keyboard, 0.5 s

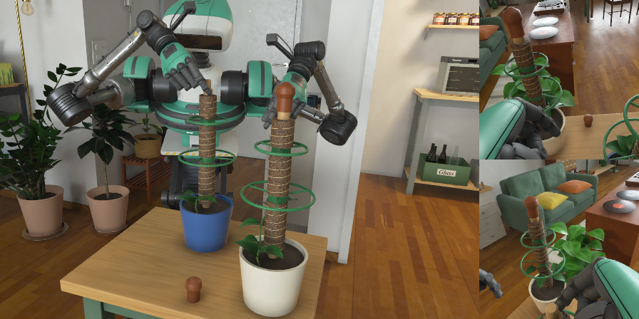R -73 108 887, 64 76 6, 8 1 -100, 9, tips 16 29 124, 16 61 125, 7 45 64, -10 42 57, -21 42 52. L 73 178 890, -49 87 0, 0 0 100, 42, tips 15 -7 125, 15 -86 126, 7 -43 74, -10 -40 66, -21 -39 60. Base. Camera 516, 1 30 95, 100 -4 0

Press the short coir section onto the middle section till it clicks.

R> f12 x9
